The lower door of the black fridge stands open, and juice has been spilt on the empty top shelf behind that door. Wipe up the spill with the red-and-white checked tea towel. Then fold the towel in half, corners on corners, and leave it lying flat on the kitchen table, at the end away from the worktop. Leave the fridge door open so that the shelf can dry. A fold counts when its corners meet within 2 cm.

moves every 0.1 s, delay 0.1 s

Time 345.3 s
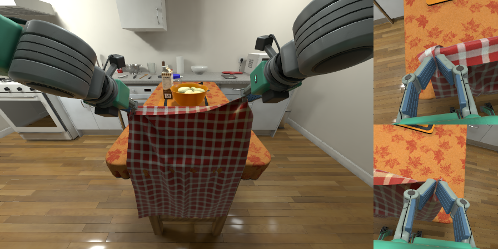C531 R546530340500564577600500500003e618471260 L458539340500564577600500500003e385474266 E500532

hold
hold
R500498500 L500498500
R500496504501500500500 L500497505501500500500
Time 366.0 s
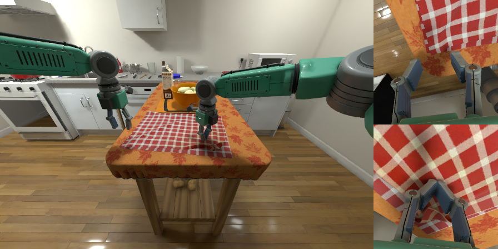C531 R521583360500600500579500562000e586511308 L438564354499600500599501490045e384498289 E500532

hold
R501499499
R501500499
R501502499
R501502498
R500502498
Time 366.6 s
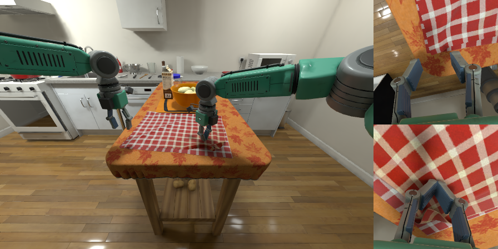C531 R521583360500600500579500561000e586511308 L438564354499600500599501490045e384498290 E500532

R501502499
R501502499
R501503499
R501504499
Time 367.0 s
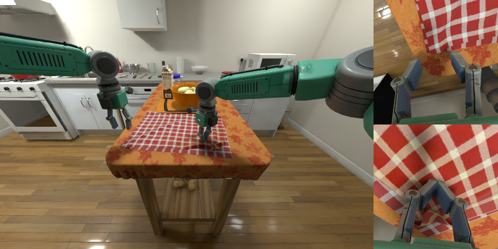C531 R521584360500600500579500561000e586512308 L438564354499600500599501490045e384498290 E500532

R501499499
hold
hold
hold
hold
